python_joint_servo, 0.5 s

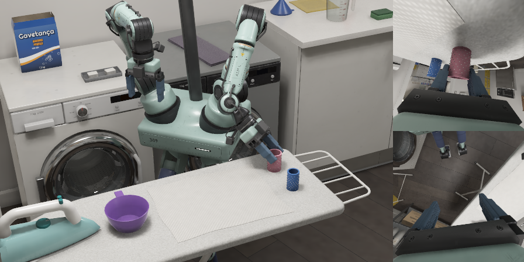R joints -46 18 0 76 -20 94 44, 297 14 1111, 0 0 -100, 0 100 0, 94. L joints 53 -5 42 134 -86 58 133, 233 434 933, 8 75 -66, -99 11 0, 45. Torso joints 271. Camera 1901 891 2002, -80 -35 -49, -39 92 -3
right.servo_j([-0.805, 0.322, -0.004, 1.318, -0.353, 1.642, 0.773])
right.gripper.move(0.094)
left.servo_j([0.920, -0.090, 0.727, 2.346, -1.493, 1.016, 2.313])
left.gripper.move(0.045)
torso.move(0.271)

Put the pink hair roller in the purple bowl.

left.servo_j([0.860, -0.244, 0.716, 2.267, -1.268, 1.023, 2.073])
left.gripper.move(0.042)
